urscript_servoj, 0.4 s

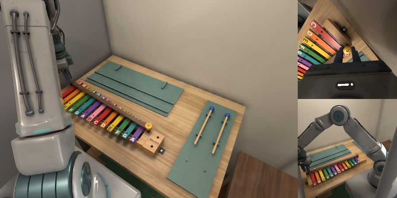R joints -41 40 16 93 -14 49 -79, 393 440 909, 0 0 -100, 61 79 -1, 26. Torso joints 517. Camera 67 -213 1436, 58 36 -73, 53 -85 1
servoj([-0.7213, 0.6976, 0.2878, 1.6273, -0.2443, 0.8577, -1.3732])
rq_move(195)
set_torso([0.517])

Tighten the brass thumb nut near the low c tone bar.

servoj([-0.8716, 0.6826, 0.0734, 1.6233, -0.0645, 0.8464, -0.5962])
rq_move(215)
